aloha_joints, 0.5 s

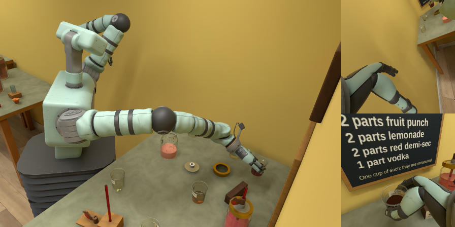R joints 106 40 -127 56 -135 64 -27, 761 -330 95, 78 0 -63, 0 -100 0, 44, tips 13 11 104, 18 66 105, 3 68 105. L joints 146 36 68 137 -78 -124 -104, 131 434 260, 0 0 -100, -100 0 0, 81, tips 13 10 103, 18 -89 104, 3 -89 105. Torso joints 235. Camera 240 -990 759, 19 84 -51, 98 -19 5
[2.548, 0.622, 1.193, 2.391, -1.364, -2.165, -1.818, 1.00, 0.013, 0.010, 0.103, 0.018, -0.089, 0.104, 0.003, -0.089, 0.105, 1.855, 0.694, -2.220, 0.983, -2.358, 1.124, -0.467, 0.55, 0.013, 0.011, 0.104, 0.018, 0.066, 0.105, 0.003, 0.068, 0.105, 0.235]

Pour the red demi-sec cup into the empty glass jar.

[2.547, 0.622, 1.194, 2.391, -1.363, -2.165, -1.818, 1.00, 0.013, 0.010, 0.103, 0.018, -0.089, 0.104, 0.003, -0.089, 0.105, 2.144, 0.727, -2.266, 1.389, -2.365, 1.409, -0.409, 0.36, 0.014, 0.018, 0.104, 0.018, 0.061, 0.105, 0.004, 0.065, 0.104, 0.235]
